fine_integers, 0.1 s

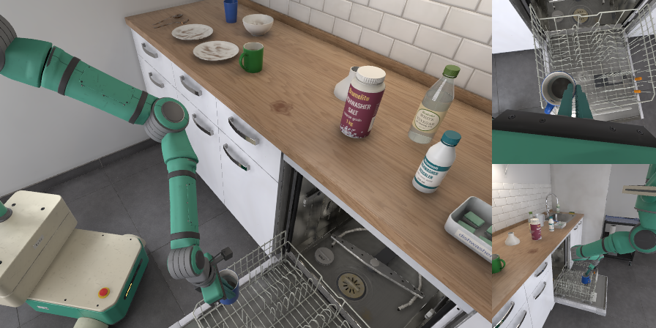R 626 -164 560, 32 19 -93, 48 -88 -1, 8. Camera 749 -572 1511, -12 71 -69, 99 16 -1
62569,-16439,55982,-28909,-7375,-5512,775

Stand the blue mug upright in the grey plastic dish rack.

62420,-16396,52096,-28895,-7316,-5468,7
